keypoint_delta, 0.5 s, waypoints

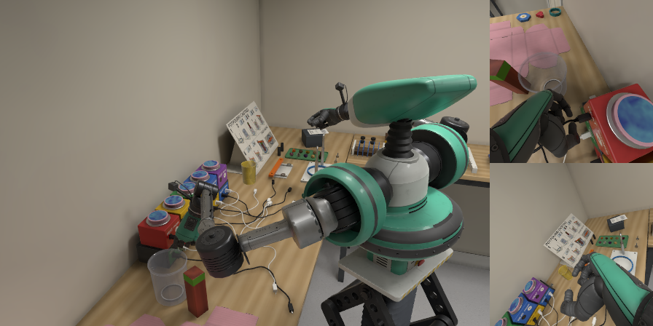R 234 534 1459, -88 47 -5, 3 17 99, 16, tips 17 25 107, 17 69 108, 7 44 74, -10 40 66, -21 39 60. L -250 783 1051, -31 80 51, 31 -42 85, 3, tips 18 -33 107, 19 -60 108, 6 -42 71, -10 -40 63, -21 -39 57. Base. Camera 895, -2 43 90, 100 4 0

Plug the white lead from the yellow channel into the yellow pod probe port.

R500500500499500495499501504t500500500m500500500r500500500l500500500 L520458482528491523502497510t500508500i498491500m500499503r500500504l500500503 B500500500
